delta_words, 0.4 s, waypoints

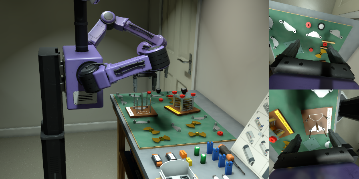R 62 528 1683, 0 100 0, -96 0 -29, 94. L 152 531 1965, 0 100 0, 98 0 21, 94. Base. Camera 673, 0 30 95, 100 -2 0

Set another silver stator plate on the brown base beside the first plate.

R right 75 down 13 near 90 ccw 21 close 48 L down 69 near 1 tipaway 0 B500500500
